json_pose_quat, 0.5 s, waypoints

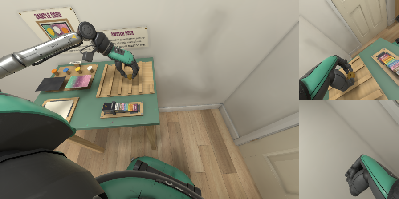R 502 -129 1256, 63 78 -4, 78 -62 11, 0, tips 21 44 80, 18 46 124, 6 44 74, -10 40 66, -22 39 60. L 457 290 888, 1 1 -100, -42 91 0, 18, tips 15 -31 124, 23 -64 125, 7 -64 125, -10 -42 57, -22 -41 51. Base. Head 23 47. Camera 144 31 1243, 50 26 -82, 38 -92 -7
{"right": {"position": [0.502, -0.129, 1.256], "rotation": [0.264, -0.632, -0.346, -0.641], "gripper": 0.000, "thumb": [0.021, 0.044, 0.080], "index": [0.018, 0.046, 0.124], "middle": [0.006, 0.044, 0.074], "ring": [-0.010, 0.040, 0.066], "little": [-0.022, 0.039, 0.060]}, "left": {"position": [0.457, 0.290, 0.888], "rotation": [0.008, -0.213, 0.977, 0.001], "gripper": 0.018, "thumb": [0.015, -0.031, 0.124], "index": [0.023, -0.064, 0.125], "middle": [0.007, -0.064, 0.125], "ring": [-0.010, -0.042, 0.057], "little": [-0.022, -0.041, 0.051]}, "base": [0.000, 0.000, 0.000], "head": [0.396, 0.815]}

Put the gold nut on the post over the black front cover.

{"right": {"rotation": [0.264, -0.633, -0.346, -0.641], "thumb": [0.021, 0.044, 0.081], "index": [0.017, 0.047, 0.124], "little": [-0.023, 0.038, 0.059]}, "left": {"position": [0.334, 0.320, 0.884], "rotation": [0.006, -0.216, 0.976, -0.001], "gripper": 0.004, "thumb": [0.016, -0.040, 0.121], "index": [0.023, -0.060, 0.124], "middle": [0.006, -0.059, 0.123], "ring": [-0.011, -0.043, 0.056], "little": [-0.021, -0.041, 0.051]}, "base": [0.000, 0.000, -0.001]}
